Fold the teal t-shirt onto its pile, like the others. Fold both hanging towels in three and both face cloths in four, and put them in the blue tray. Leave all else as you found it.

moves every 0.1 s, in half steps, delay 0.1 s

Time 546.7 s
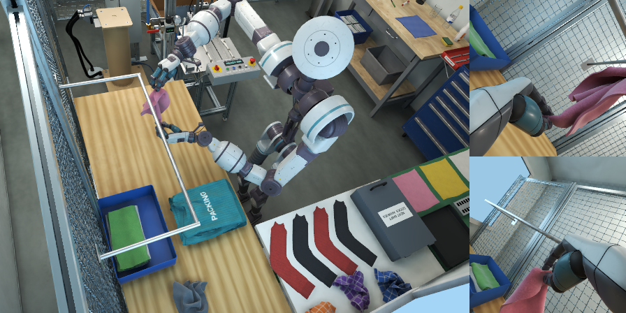C556 R462802537463574444460433438000t520553651i532573654m505571653e547768683 L463860526420497559559501580000t518451652i530436655m505443652e624886470

hold
hold
Re502510502
hold
hold
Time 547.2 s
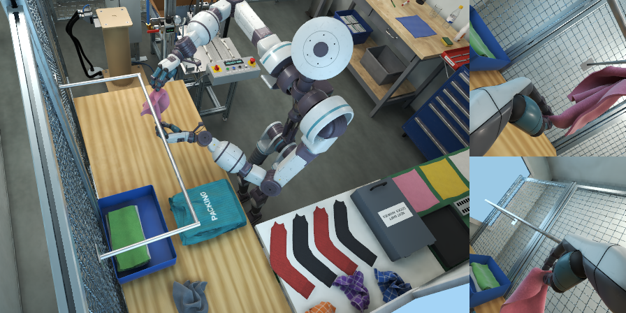C556 R462802537463574444460433438000t520553651i532573654m505571653e547770683 L463860526420497560559501580000t518451652i530436655m505443652e623887469

Re500510502
hold
Re500512502
hold
hold
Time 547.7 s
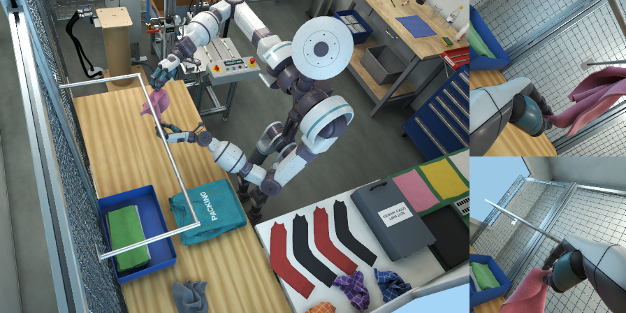C556 R462802537463574444460433438000t520553651i532573654m505571653e547773683 L463860526420497559559501580000t518451652i530436655m505443652e624887470

Re500510502
hold
Re500514500 Le500500500
hold
hold
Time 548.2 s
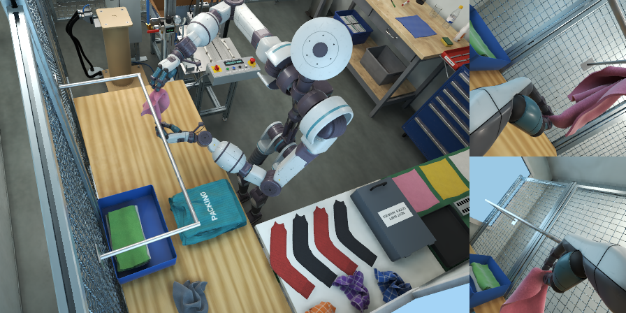C556 R462802537463574444460433438000t520553651i532573654m505571653e547775683 L463860526420497559559501580000t518451652i530436655m505443652e623887469

Re500512500 Le502500500
hold
Re500514500 Le502498500
hold
Re500512500 Le502500500
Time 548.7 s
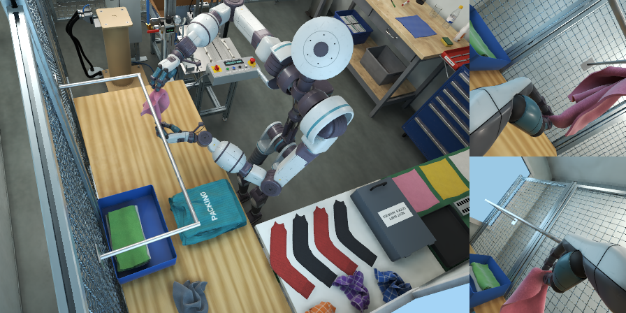C556 R462802537463574444460433438000t520553651i532573654m505571653e547778683 L463860526420497559559501580000t518451652i530436655m505443652e624887469

hold
Re502512498
hold
Re500516500 Le500500500
hold
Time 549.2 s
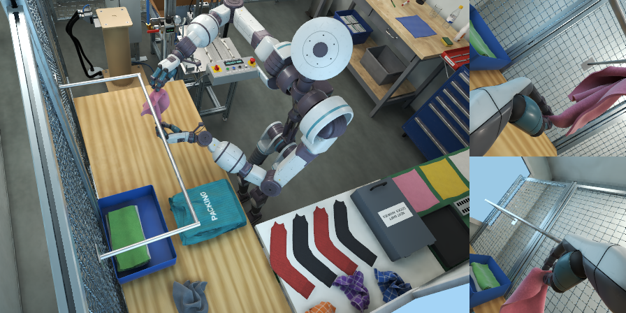C556 R462802537463574444460433438000t520553651i532573654m505571653e547780683 L463860526420497559559501580000t518451652i530436655m505443652e624887469

Re502516498
Re502520498
Re500520496
Re500518496
Re500520496
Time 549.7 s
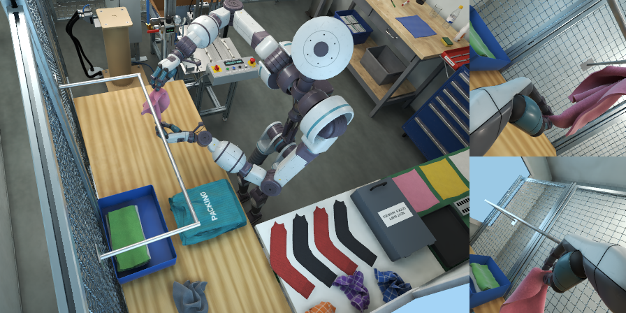C556 R462802537463574444460433438000t520553651i532573654m505571653e548785683 L463860526420497559559501580000t518451652i530436655m505443652e624887469

Re502524498
R502498500e502520498
R502502498e500522496
Re498518494
hold
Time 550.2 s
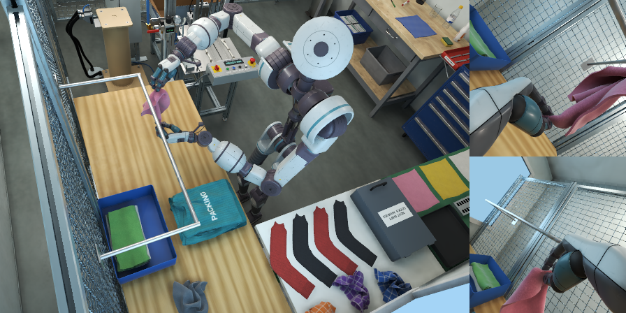C556 R462802537463574444460433438000t520553651i532573654m505571653e548790682 L463860526420497559559501580000t518451652i530436655m505443652e624887469

hold
hold
hold
hold
hold
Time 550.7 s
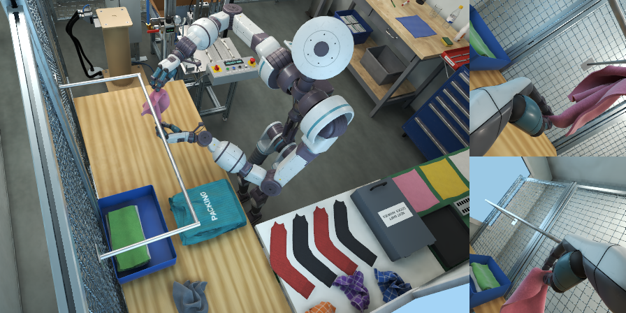C556 R462802537463574444460433438000t520553651i532573654m505571653e548791682 L463860526420497559559501580000t518451652i530436655m505443652e624887470

hold
hold
hold
hold
L504492490494500500500
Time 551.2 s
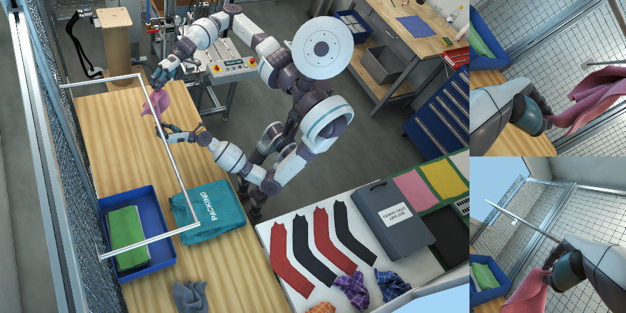C556 R462802537463574444460433438000t520553651i532573654m505571653e548791682 L463860526420497559559501580000t518451652i530436655m505443652e624887469

L508484480486502500500
L512474468478506498500
L514466462472508498500e479464386
L517460456468508498500e475454378
L517460458468508498500e477448382
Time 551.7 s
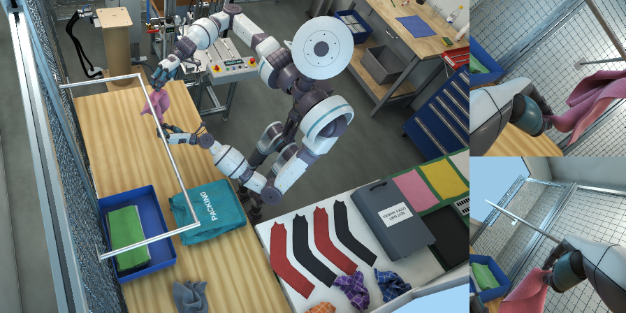C556 R462802537463574444460433438000t520553651i532573654m505571653e548791682 L466854520422508562562515577000t518451652i530436655m505443652e621882454

L518456460468508498500e477440386
L518454460468508498500e477432390
L516454460468508498500e477428396
L516454462468508498500e477424402
L516456464470508496500e479420408
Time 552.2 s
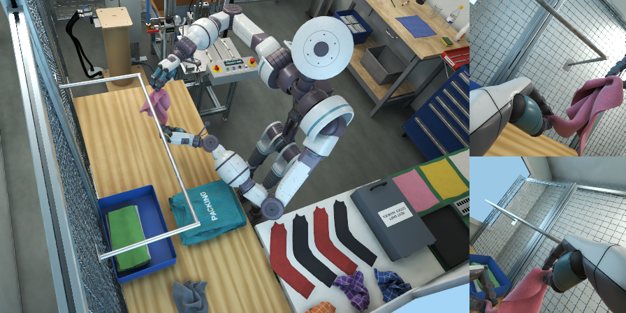C556 R462802537463574444460433438000t520553651i532573654m505571653e548792682 L471843509426528561567534566000t518451653i530436655m505444652e616867425

L516456466468508496500e479416414
L516454468468508498500e481412420
L516454468468508498500e483408424
L516450468470508498500e485404428
L516452468470508496500e487402434
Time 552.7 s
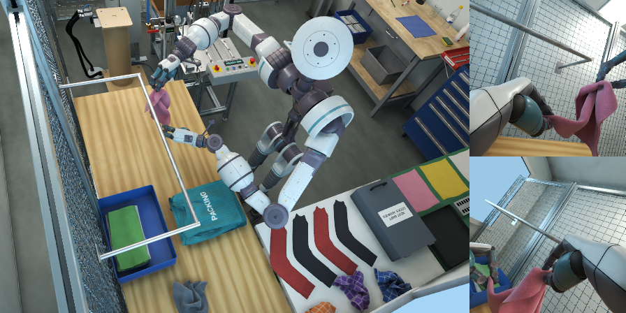C556 R462802537463574444460433438000t520553651i532573654m505571653e548792682 L476832500430546555572549549000t518451653i530436655m505444652e611846404

L516450470468508496500
L516450472468508496500
L514460476474506498500
L510470482482506498500
L504484490
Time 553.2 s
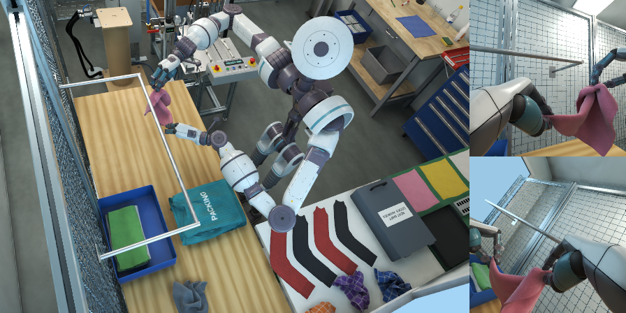C556 R462802537463574444460433438000t520553651i532573654m505571653e548792682 L480821493434561544575558531000t518451653i530436655m505444652e609823389

hold
hold
hold
hold
hold
hold
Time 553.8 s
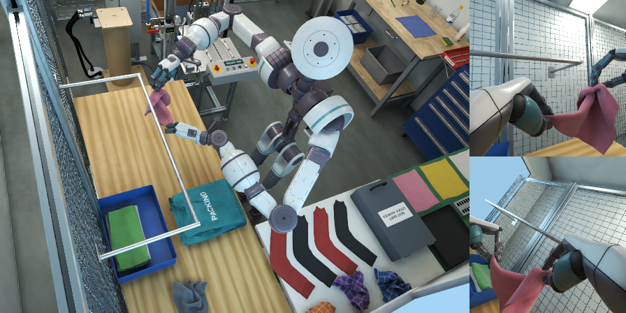C556 R462802537463574444460433438000t520553651i532573654m505571653e548792682 L481820492435562544576558529000t518451653i530436655m505444652e609818387

Rt504521491i498484494m501496498
Rt502500498i498499498m501507500
Rt501477502i498516500m501516501
Rt502470502i499520500m500517501
Rt502469502i499519500m500521501
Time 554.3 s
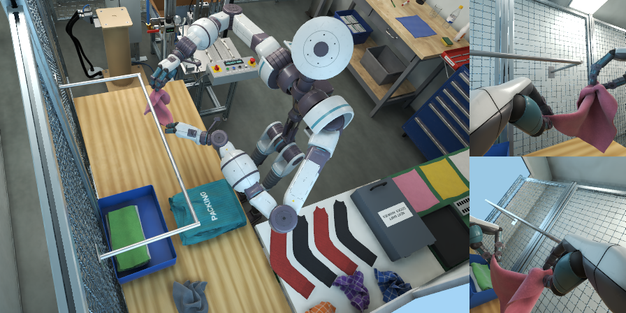C556 R462802537463574444460433438019t520542652i530582654m506580653e548792682 L481820492435562544576558529000t518451653i530436655m505444652e609818387

Rt501485500i499513499m500516500
Rt500496500i499508500m501511500
Rt500502500
Ri499500500
Rt500509499i500497500m500500501
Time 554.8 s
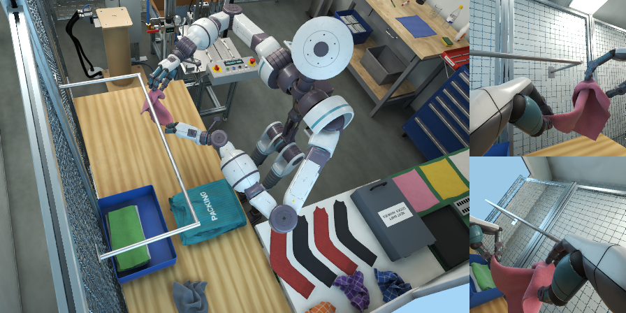C556 R462802537463574444460433438057t522522653i530600654m506599654e548792682 L481820492435562544576558529000t518451653i530436655m505444652e609818387

Rt501516498i500491500m500495500
Rt502525495i500484498m500492499
Rt502523494i500484497m500491498
Rt500512498i500491499m500493499
Rt498477504i500508502m500501501
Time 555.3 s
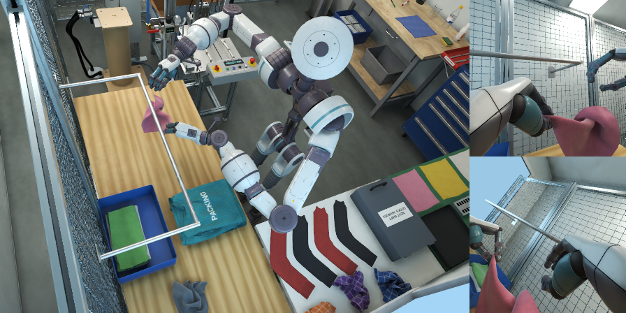C556 R462802537463574444460433438018t524548648i530583652m506591653e548792682 L481820492435562544576558529000t518451653i530436655m505444652e609818387

Rm500504502
hold
hold
hold
hold
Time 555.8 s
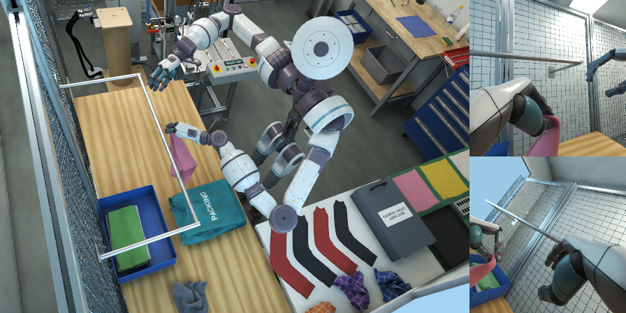C556 R462802537463574444460433438049t521523653i530593655m506593655e548792682 L481820492435562544576558529000t518451653i530436655m505444652e609818387

hold
hold
L504490496492500500500
L508480490486502500500e496454482
L512468486478504498500
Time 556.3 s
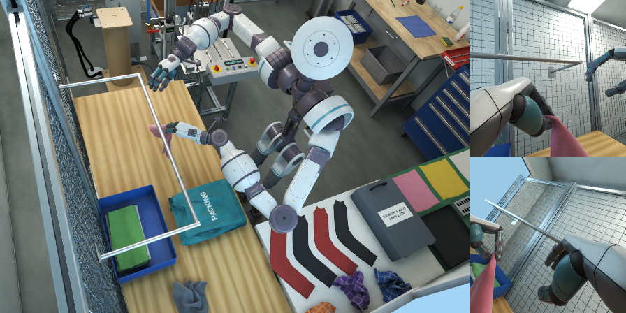C556 R462802537463574444460433438050t521523653i530593655m506593655e548792682 L481819492435564542576559527000t518451653i530436655m505444652e609817387

L514464482472506496500
L514458484470508498500
L514462486470508498500
L512464488470506496500
L512462490470506496500e492408488
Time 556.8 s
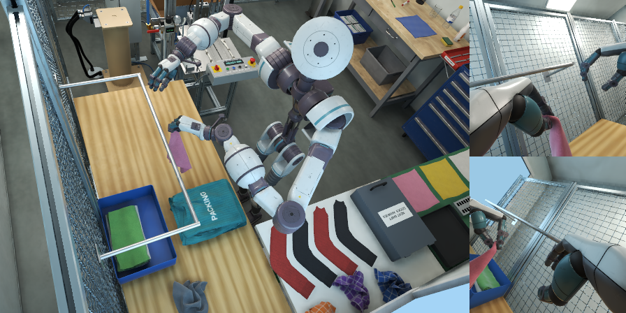C556 R462802537463574444460433438050t521523653i530593655m506593655e548792682 L485810487438574528578562507000t518451653i530436655m505444652e608798381

L512458492470508496500
L512456492470508496500
L508466494476506498500
L504478498482504498500
L502490500
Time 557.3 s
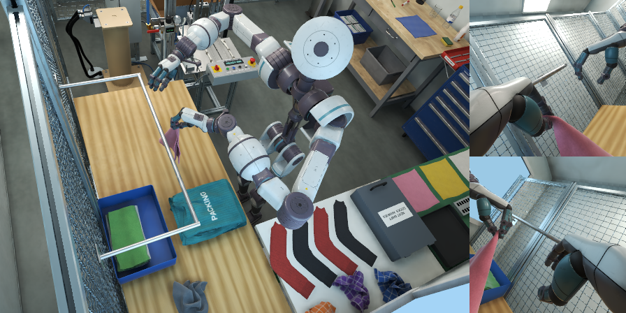C556 R462802537463574444460433438050t521523653i530593655m506593655e548792682 L488801485441580512579560488000t518451653i530436655m505444652e607777379

hold
hold
hold
hold
hold
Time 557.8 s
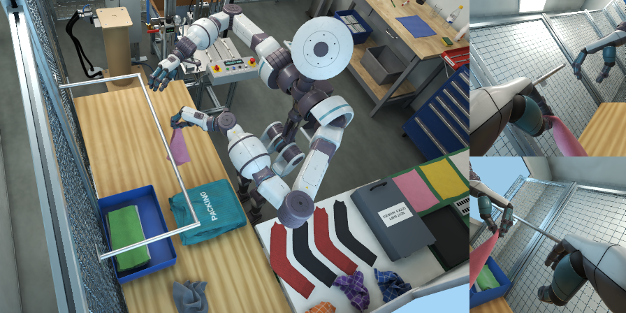C556 R462802537463574444460433438050t521523653i530593655m506593655e548792682 L488800485442581510579559486000t518451653i530436655m505444652e606774379

hold
hold
hold
hold
hold
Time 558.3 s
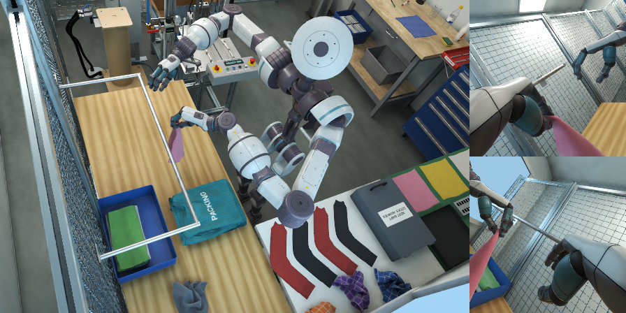C556 R462802537463574444460433438050t521523653i530593655m506593655e548792682 L488800485442581510579559486000t518451653i530436655m505444652e606774379

hold
hold
hold
hold
hold
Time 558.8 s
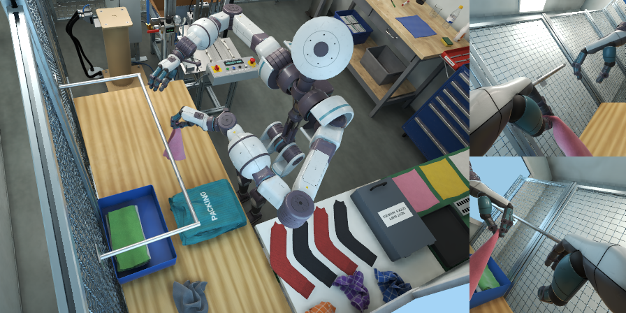C556 R462802537463574444460433438050t521523653i530593655m506593655e548792682 L488800485442581510579559486000t518451653i530436655m505444652e606774379

hold
hold
hold
hold
hold
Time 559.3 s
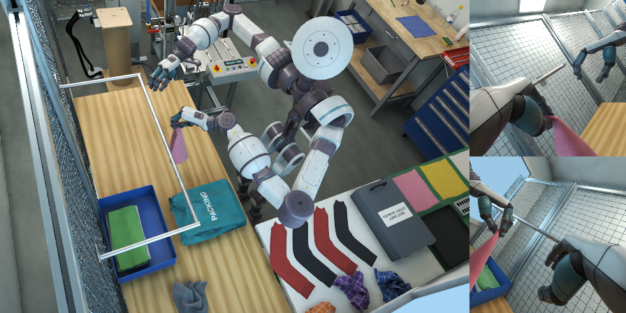C556 R462802537463574444460433438050t521523653i530593655m506593655e548792682 L488800485442581510579559486000t518451653i530436655m505444652e606774379

hold
hold
hold
hold
hold
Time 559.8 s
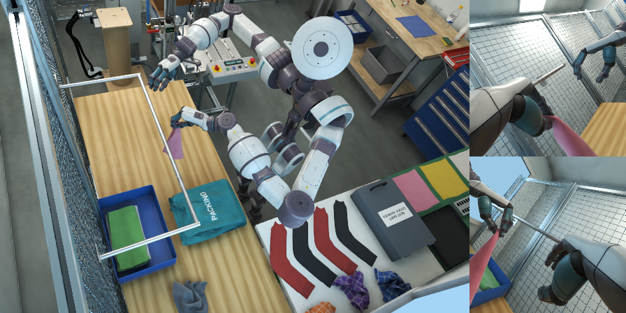C556 R462802537463574444460433438050t521523653i530593655m506593655e548792682 L488800485442581510579559486000t518451653i530436655m505444652e606774379

hold
hold
hold
hold
hold
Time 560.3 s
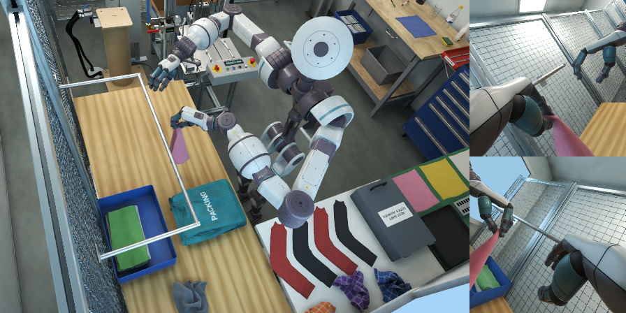C556 R462802537463574444460433438050t521523653i530593655m506593655e548792682 L488800485442581510579559486000t518451653i530436655m505444652e606774379

hold
hold
hold
hold
hold
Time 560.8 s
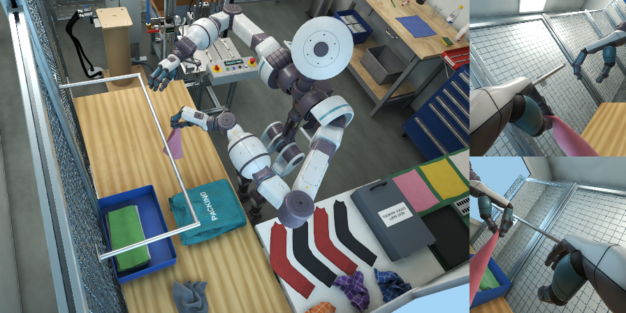C556 R462802537463574444460433438050t521523653i530593655m506593655e548792682 L488800485442581510579559486000t518451653i530436655m505444652e606774379

hold
hold
hold
hold
hold
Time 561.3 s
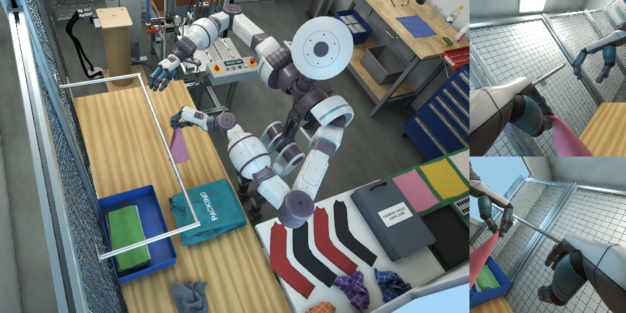C556 R462802537463574444460433438050t521523653i530593655m506593655e548792682 L488800485442581510579559486000t518451653i530436655m505444652e606774379

hold
hold
hold
hold
hold
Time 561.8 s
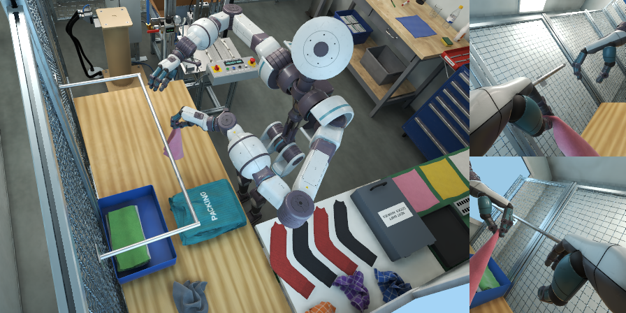C556 R462802537463574444460433438050t521523653i530593655m506593655e548792682 L488800485442581510579559486000t518451653i530436655m505444652e606774379

hold
hold
hold
hold
hold
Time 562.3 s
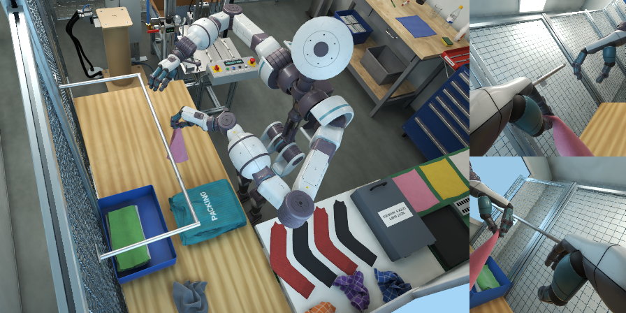C556 R462802537463574444460433438050t521523653i530593655m506593655e548792682 L488800485442581510579559486000t518451653i530436655m505444652e606774379

hold
hold
hold
hold
hold
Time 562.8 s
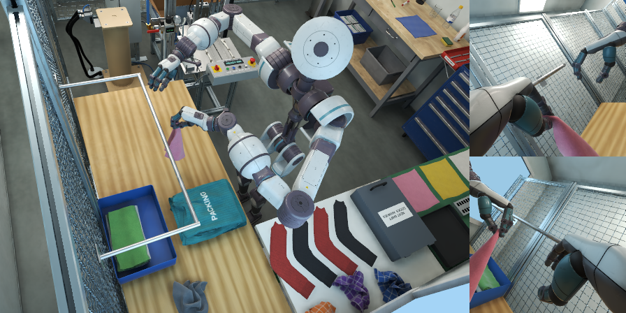C556 R462802537463574444460433438050t521523653i530593655m506593655e548792682 L488800485442581510579559486000t518451653i530436655m505444652e606774379

hold
hold
hold
hold
hold
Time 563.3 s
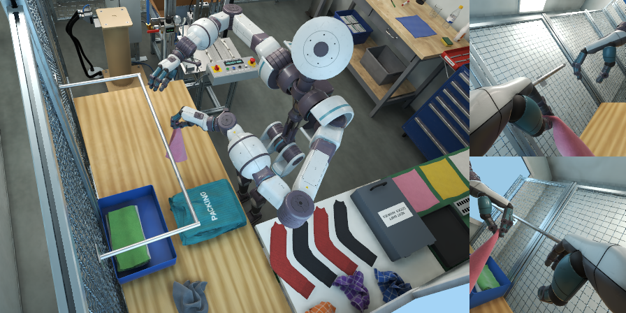C556 R462802537463574444460433438050t521523653i530593655m506593655e548792682 L488800485442581510579559486000t518451653i530436655m505444652e606774379

hold
hold
hold
hold
hold
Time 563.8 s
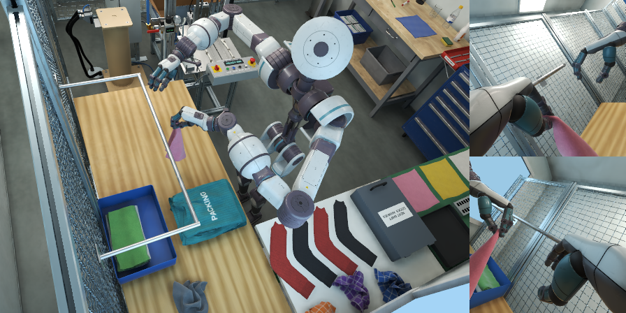C556 R462802537463574444460433438050t521523653i530593655m506593655e548792682 L488800485442581510579559486000t518451653i530436655m505444652e606774379

hold
hold
hold
hold
hold
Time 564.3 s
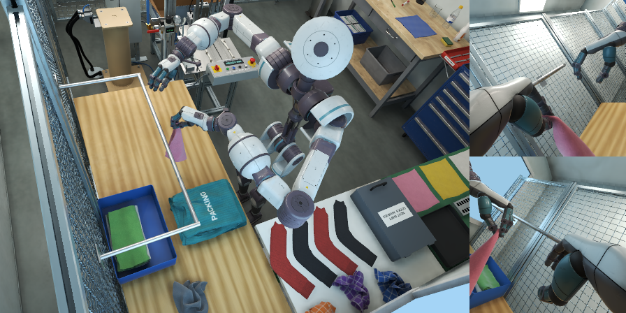C556 R462802537463574444460433438050t521523653i530593655m506593655e548792682 L488800485442581510579559486000t518451653i530436655m505444652e606774379

hold
hold
hold
hold
hold
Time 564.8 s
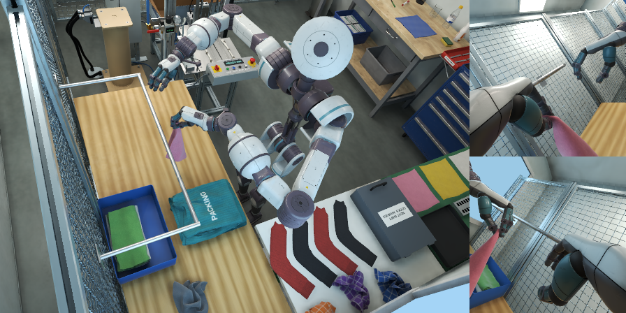C556 R462802537463574444460433438050t521523653i530593655m506593655e548792682 L488800485442581510579559486000t518451653i530436655m505444652e606774379

hold
hold
hold
hold
hold
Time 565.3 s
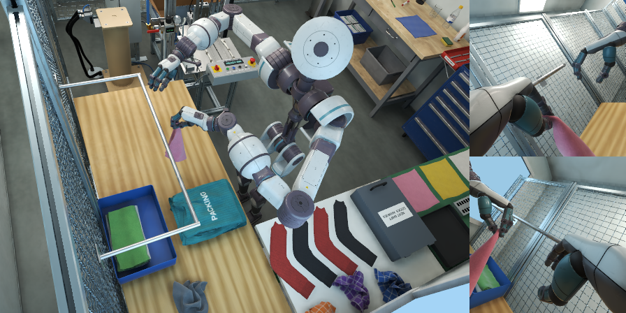C556 R462802537463574444460433438050t521523653i530593655m506593655e548792682 L488800485442581510579559486000t518451653i530436655m505444652e606774379

hold
hold
hold
hold
hold
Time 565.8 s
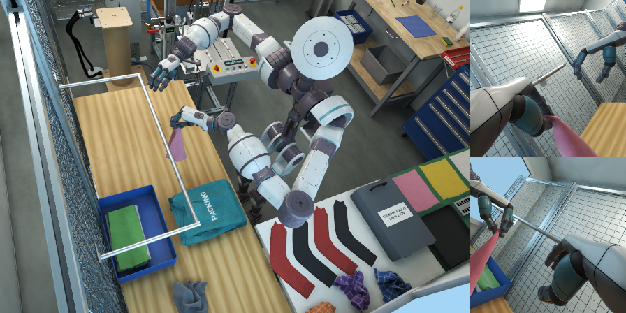C556 R462802537463574444460433438050t521523653i530593655m506593655e548792682 L488800485442581510579559486000t518451653i530436655m505444652e606774379

hold
hold
hold
hold
hold
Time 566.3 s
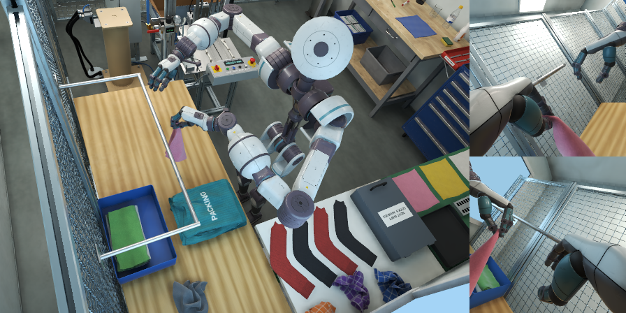C556 R462802537463574444460433438050t521523653i530593655m506593655e548792682 L488800485442581510579559486000t518451653i530436655m505444652e606774379

hold
hold
hold
hold
hold
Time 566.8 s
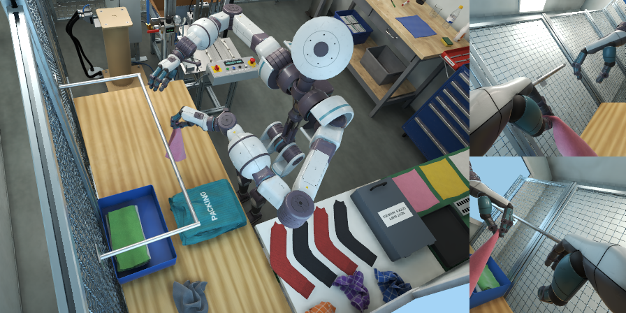C556 R462802537463574444460433438050t521523653i530593655m506593655e548792682 L488800485442581510579559486000t518451653i530436655m505444652e606774379

hold
hold
hold
hold
hold
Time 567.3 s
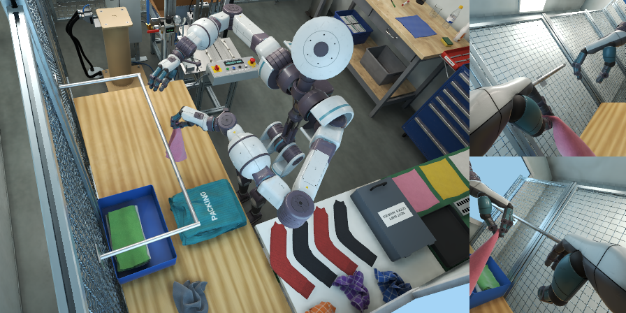C556 R462802537463574444460433438050t521523653i530593655m506593655e548792682 L488800485442581510579559486000t518451653i530436655m505444652e606774379

hold
hold
hold
hold
hold
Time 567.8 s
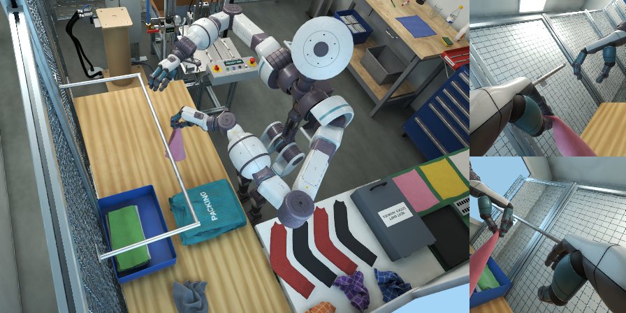C556 R462802537463574444460433438050t521523653i530593655m506593655e548792682 L488800485442581510579559486000t518451653i530436655m505444652e606774379

hold
hold
hold
hold
hold
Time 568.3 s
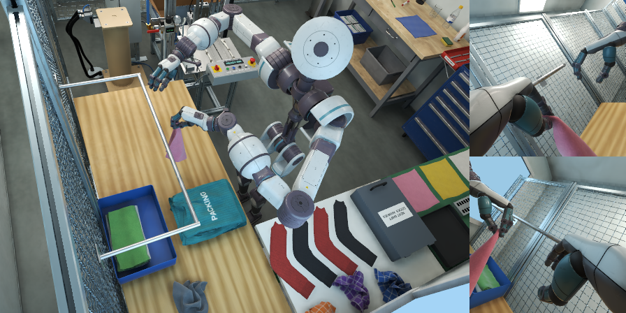C556 R462802537463574444460433438050t521523653i530593655m506593655e548792682 L488800485442581510579559486000t518451653i530436655m505444652e606774379

hold
hold
hold
hold
hold
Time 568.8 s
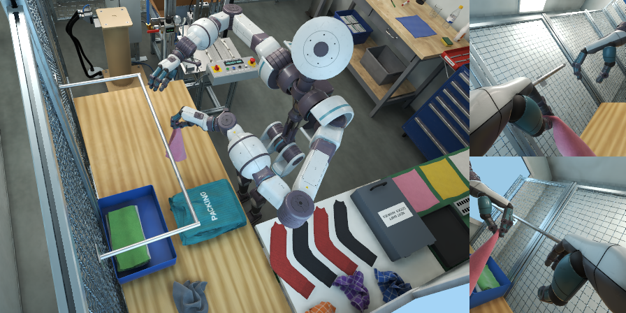C556 R462802537463574444460433438050t521523653i530593655m506593655e548792682 L488800485442581510579559486000t518451653i530436655m505444652e606774379

hold
hold
hold
hold
hold
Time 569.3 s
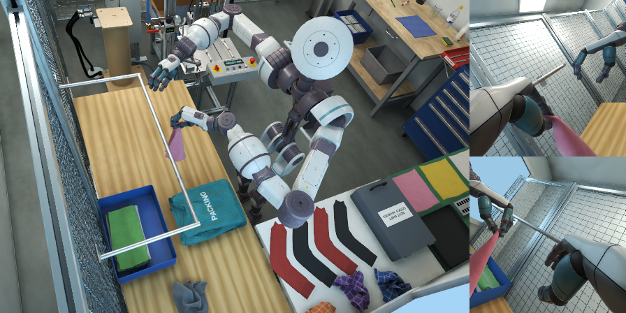C556 R462802537463574444460433438050t521523653i530593655m506593655e548792682 L488800485442581510579559486000t518451653i530436655m505444652e606774379

hold
hold
hold
hold
hold
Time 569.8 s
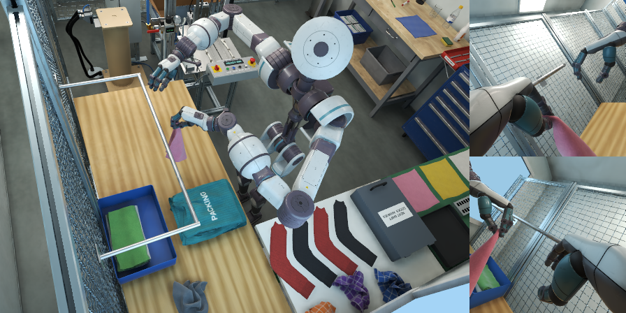C556 R462802537463574444460433438050t521523653i530593655m506593655e548792682 L488800485442581510579559486000t518451653i530436655m505444652e606774379

hold
hold
hold
hold
hold
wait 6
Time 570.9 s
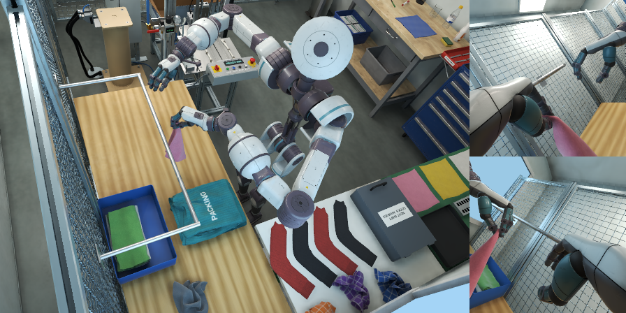C556 R462802537463574444460433438050t521523653i530593655m506593655e548792682 L488800485442581510579559486000t518451653i530436655m505444652e606774379

hold
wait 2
L500500498504498502500
L500502496510496502500
L500504494516496504500
L500502494522494506500e514542496
